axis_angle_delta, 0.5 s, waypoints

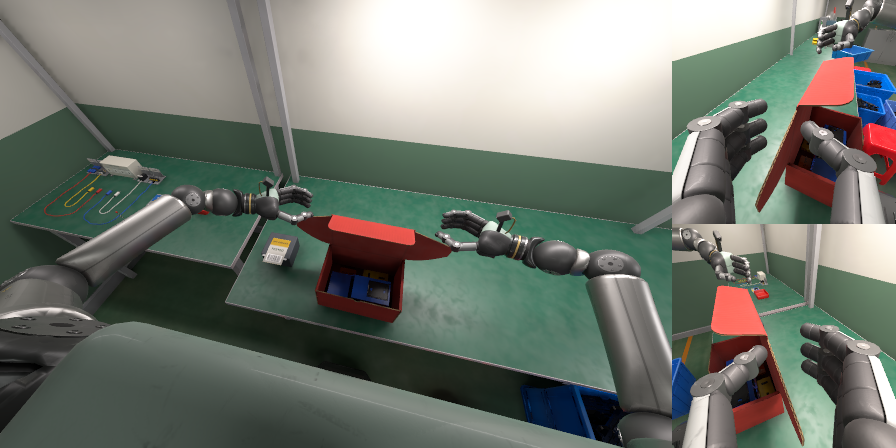R 559 -202 1078, 35 90 -24, 93 -36 1, 36, tips 0 -28 145, 23 26 146, 0 26 147, -23 26 147. L 557 200 1074, 36 -90 -26, -93 -36 -4, 36, tips 0 28 145, 23 -26 146, 0 -26 147, -23 -26 147. Base. Head 12 52. Camera 128 16 1580, 60 13 -79, 21 -98 0

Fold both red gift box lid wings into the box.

right position: 0.0 0.0 0.0; gripper: 3.6; thumb: 0.0 -0.1 0.0; index: 0.0 0.0 0.0; middle: 0.0 0.0 0.0; ring: 0.0 0.0 0.0
left position: 0.5 0.3 -0.1; rotation: -0.19 0.88 0.44 3.4; gripper: 3.6; thumb: 0.0 0.0 0.0; index: 0.0 0.0 0.1; middle: 0.0 0.0 0.0; ring: 0.0 0.0 0.0
base: 0.0 0.0 0.0
